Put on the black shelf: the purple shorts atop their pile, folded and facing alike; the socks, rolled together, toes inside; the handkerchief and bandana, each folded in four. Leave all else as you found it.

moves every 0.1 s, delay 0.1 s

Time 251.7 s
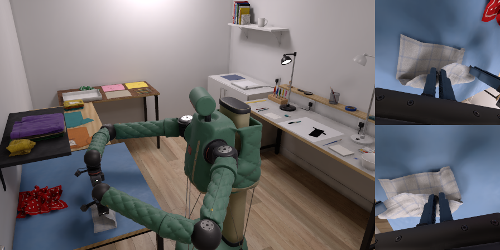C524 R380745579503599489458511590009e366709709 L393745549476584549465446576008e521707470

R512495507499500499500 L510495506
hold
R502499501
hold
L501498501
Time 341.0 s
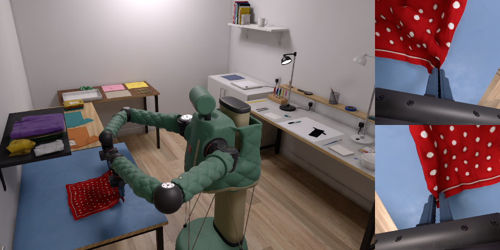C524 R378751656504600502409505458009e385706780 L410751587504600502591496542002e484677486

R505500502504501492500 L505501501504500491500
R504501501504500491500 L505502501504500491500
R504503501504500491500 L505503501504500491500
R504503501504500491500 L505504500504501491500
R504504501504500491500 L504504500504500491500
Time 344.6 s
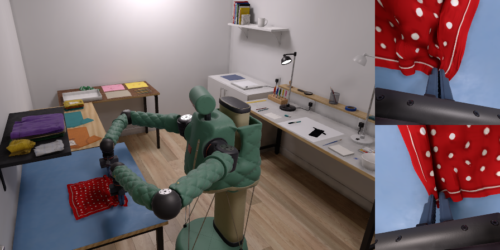C524 R377765655501600501409501458009e385711780 L408764586500600501591500541002e482684486

hold
R502500500500500501508 L502500500500500500510
R503499501 L504499501500500500507
R506499502500500500512 L506499502500500500518
R508499502 L507498502
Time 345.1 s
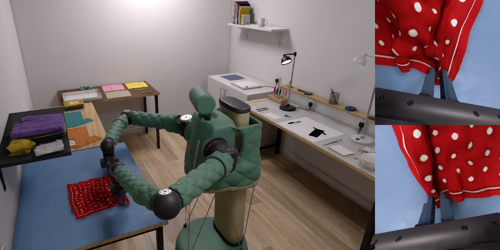C524 R377765655500600500409500458021e386711781 L409765586500600501591499541008e482684486

R509499503500500500515 L508498503500500501524
R509499503 L508499503
R508499503500500500514 L508499503500500500515
R508499503 L509499503
R509498503 L509499503
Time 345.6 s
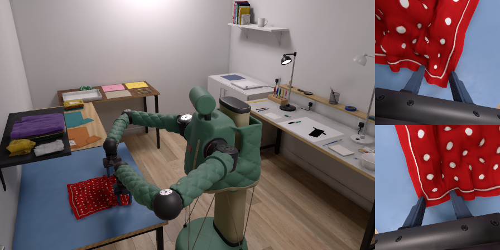C524 R381765657500600500409500458050e387712782 L413765588500600500591500541050e483684486

R509496503 L509498503
R508496503 L509498503
R508498503 L508499503
R509500504500500500503 L508500503500500500503
R508501504 L509500503
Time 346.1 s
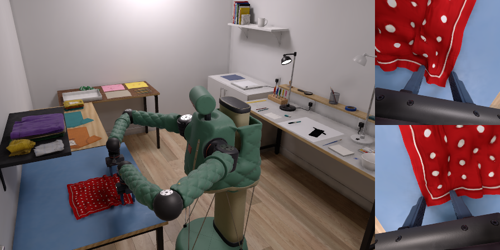C524 R385765659500600500409500458050e388711784 L417765590500600500591500541050e483685485

R508500503 L509500502
R509500503 L509500502500500500497
R508500503500500500497 L508500502
R506499503500500500509 L507500502
hold
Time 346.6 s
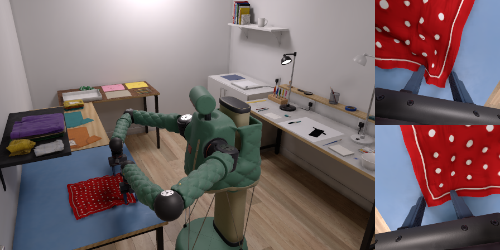C524 R389765661500600500409500458050e389712787 L421765591500600500591500541050e484685485

hold
hold
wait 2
R502500500 L502500500
R504500501 L504500500
R506499502 L507500501
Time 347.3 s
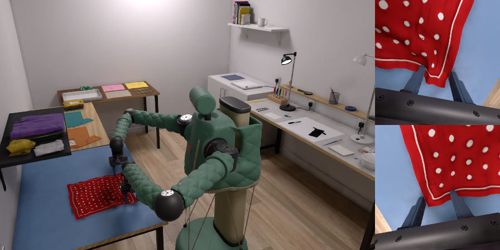C524 R389765661500600500409500458052e390712787 L422765591500600500591500541050e484685485

R507500503 L509500502
R507500503 L509500502
R507500503 L507500502
L505500501
hold
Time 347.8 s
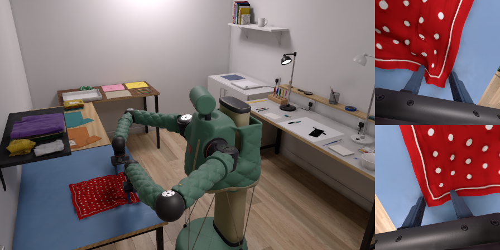C524 R392765663500600500409500458052e391712789 L425765592500600500591500541050e485685484

hold
hold
R502491499500500500504 L500492501500499500506
R502482498500500500506 L498483502500499500508
R499471496 L494472501
R494465495 L490466497
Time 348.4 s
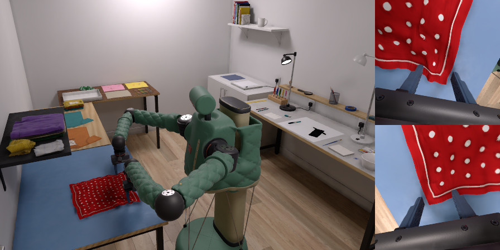C524 R392762663500600500409500458058e391711789 L425762593500600500591500542058e485684485

R487465493 L485465492e500484504
R480468490 L480468490e500485503
R474472487 L475472488e497488505
R471476486 L472476486
R470481486 L470481486500500500500
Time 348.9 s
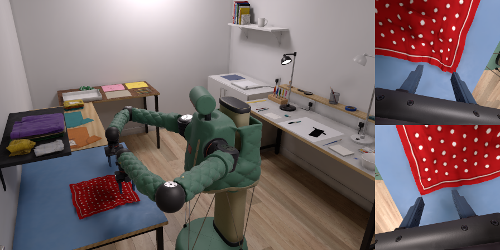C524 R384745658500600500409500458058e387705783 L415745589500600500591500542058e486675486

R469483485e488493479 L468483485
R467486484 L467487484
R468489485 L468490485
R473493487 L473494487
R481496491 L481496490e492501505
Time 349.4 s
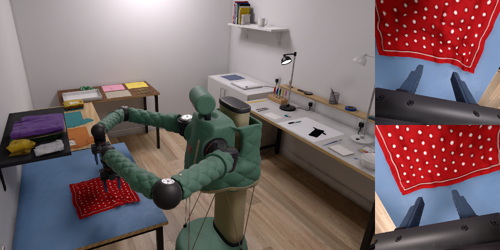C524 R366738650501600500409501458058e381702774 L398738581501600500591499542058e482673488

R491498495 L492498495
hold
L501498500
hold
hold
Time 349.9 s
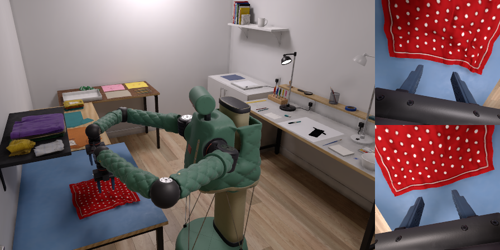C524 R361737648500600500409500458058e380702771 L392737578500600500591500542058e481673489

hold
R501505499 L503506501500499500500
R500512499 L504513502500498500500
R499521499 L505521503500496500500
R498526499e499512496 L506526503500494500500
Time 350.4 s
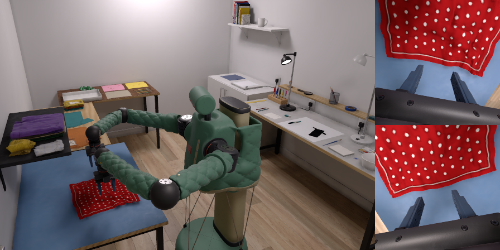C524 R360741648500600500409500458058e380703771 L393741579500600500590500544058e481674489

R498529499e499511496 L505530503500494500500
R499530498 L505531502500495500500
R500529499 L504529502500496500500e494517501
R500528499 L503528501e495516500
R501523500 L502522500e495514501
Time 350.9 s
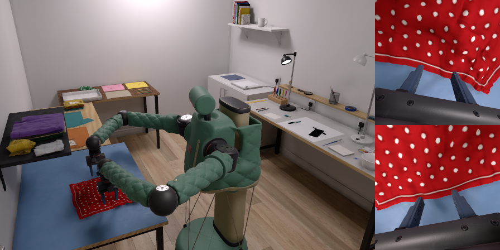C524 R359758647500600500409500458058e380709771 L395757581501600500585500552058e479682489

R501516499 L502516500e496512501
R501507500 L501507499e497507501
R501501500
hold
hold
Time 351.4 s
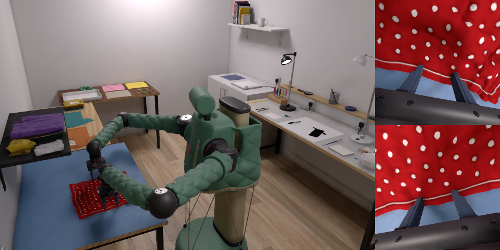C524 R359764647500600500409500458058e381712771 L395764580501600500585500552058e478685489

L501499500
R501500499 L501500500
R501501499 L501501500
R501502500 L501502500
R501502500 L501502500
R502501500 L502502499
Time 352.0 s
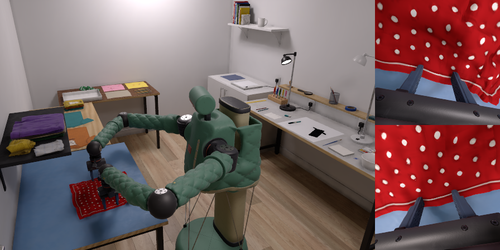C524 R359765647500600500409500458058e381713771 L395765581501600500585500552058e478685489

R502502500 L502502499
R501502499 L501502500
R501502499500500500490 L501502500501500500490
R501502500500500500490 L501502500501500500490
R501501500500500500490 L501502500500500500490
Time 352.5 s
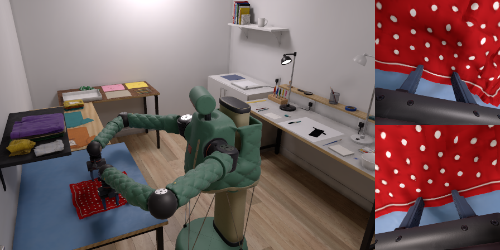C524 R359765647500600500409500458058e381713771 L395765581500600500585500552058e478686489

R501501500500500500490 L501502500500500500496
R501502499500500500496
R501501499 L502502500500500500497
hold
hold
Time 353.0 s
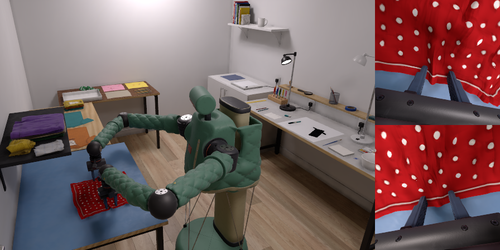C524 R359765647500600500409500458045e381713771 L395765581500600500585500552042e478686489

hold
L501501500
hold
L501502500501500500503
hold
hold
hold
R501502500
hold
hold
R501501499
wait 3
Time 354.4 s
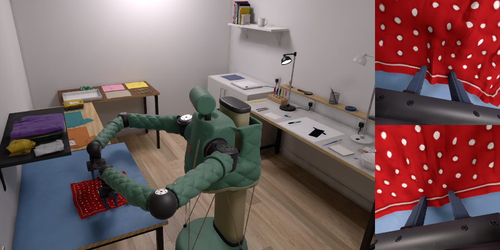C524 R359765647500600500409500458045e381713771 L395765581500600500585500552044e478686489

hold
hold
R501502500
hold
R501501500
hold
hold
hold
R502502500
hold
hold
R501501500
hold
hold
R501502500
hold
hold
hold
R501501500
hold
hold
R501502500
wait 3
R501501500
hold
hold
R501502500500500500490 L502502499500499500490
R501502500500500500490 L502502499500500500490
R501502500501500500490 L502502500500500500490
R502501500501500500496 L501502500500500500495
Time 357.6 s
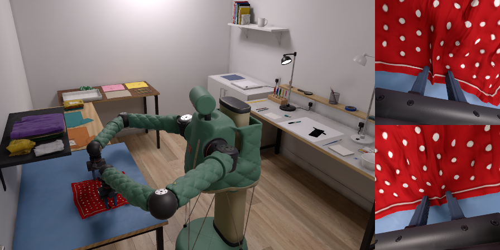C524 R359765647500600500409500458035e381713771 L395765580500600500585500552034e478686489

hold
R501502499
hold
hold
R502501500500500500497
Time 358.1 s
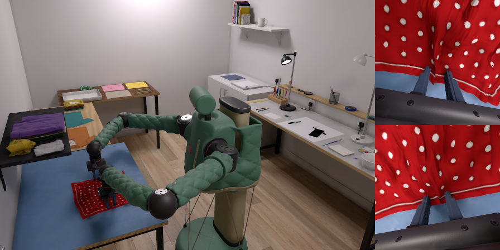C524 R359765647500600500409500458031e380713771 L395765581500600500585500553030e478686489

hold
R501502500500500500490 L501502500501500500490
R501502500500500500490 L501502500501500500490
R502502500500500500497 L502502500500500500490
L502502500500500500495
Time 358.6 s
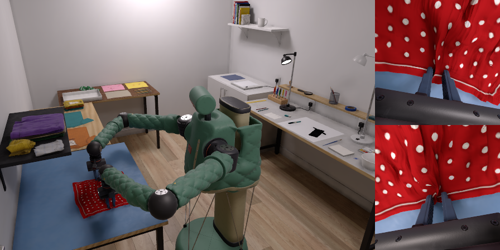C524 R359765647500600500409500458016e381713771 L395765580500600500585500553020e478686489

hold
R501501500
R501501500500500500492 L501502500500500500492
R502502500500500500492 L501502500500500500492
R502502500500500500495 L502502500500500500495
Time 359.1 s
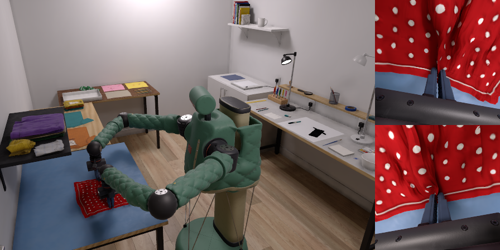C524 R359765647500600500409500458005e381713771 L395765581500600500585500553005e478686489

hold
hold
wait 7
R501496500 L501497499501501500500
R502490500 L501490498501502500500
R502480500 L500481498500502500500
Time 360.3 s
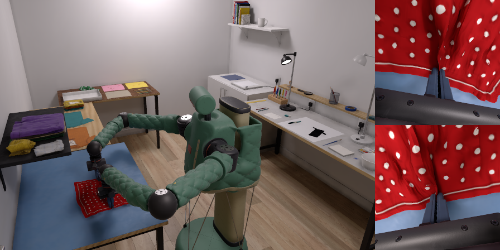C524 R359764647500600500409500458002e381713771 L395764580500600500585500552002e478686488

R502473500 L500475498500503500500
R502471501 L499472498500504500500
R502472500501500499500 L498472498500503500500e500490501
R501472500 L498473497500503500500e499490502
R500473500 L498473497500503500500e499491502
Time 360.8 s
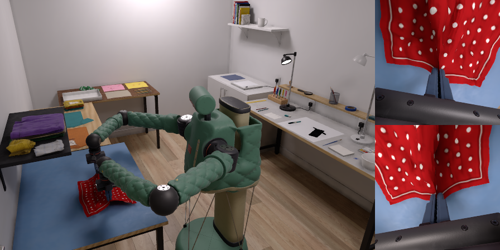C524 R359751647501600500409501458002e380709771 L394751579500600500588500547002e480681488

R500473500 L498473498500503500500e498492503
R501472499 L498472498500503500500e498492503
R501473499 L497473497500503500500e498492503
R500472499500500501500 L496473497500502501500e498492503
R499473499499500502500 L495474497499502502500e498490504
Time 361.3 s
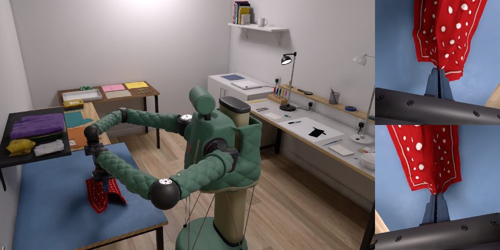C524 R359737647501600501409501458002e379703770 L392737578500600500591499542002e481674489

R497473498498500503500 L494474497499501503500
R494473496498500504500 L494473496498500504500
R493474495498500505500e497488493 L493474495498500505500
R494479496499500504500e497492494 L494479496499500504500
R496485498499500503500e497498493 L496485497499500502500
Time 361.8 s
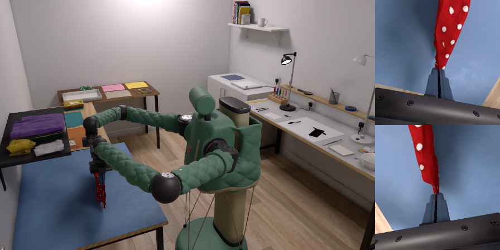C524 R355723646494600497409493458002e379697769 L388724576494600498591507541002e482667490

R498492498e498500495 L498492499e496498503
L500497500e497502502
L501499499500500501500e497506501
hold
hold
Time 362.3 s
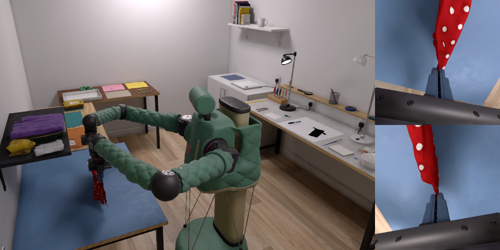C524 R354721645493600497409492459002e379696768 L386721576492600497591508541002e482665490

L502499500
hold
hold
hold
hold
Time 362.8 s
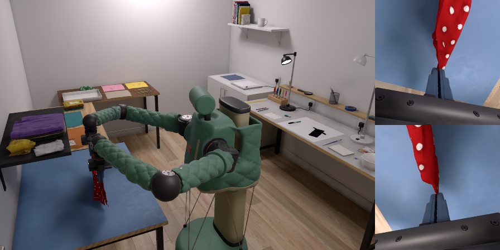C524 R354721646492600497409492459002e379695768 L387721576492600497591508541002e482665490

hold
hold
hold
hold
hold
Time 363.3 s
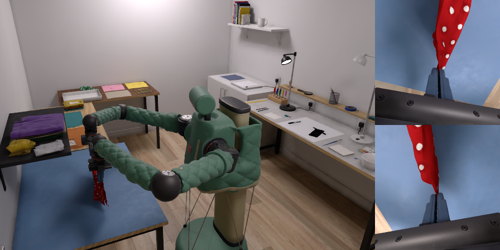C524 R354721645492600497409492458002e379695768 L387721576492600497591508541002e482665490

hold
R497499498499500502500 L497499498499500502500
R491499496498500504500 L491499495498500504500
R486499493497500506500 L486499493497500506500
R482499491497500508500 L483499491497500508500
R481500491497500509500 L482500491497500509500
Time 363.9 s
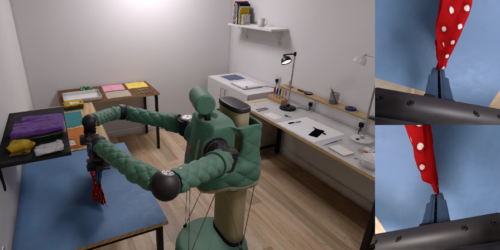C524 R351721644488599494410486459002e378696768 L383721574487599494590514541002e482666490

R482500491496500509500 L482501490496500509500e496502502
R483501492496500509500 L483502491496500509500e495501503
R484503492496500509500 L483502492496500509500
R484507492496500509500 L484507492496500509500
R486511493496500509500 L487512493496500509500
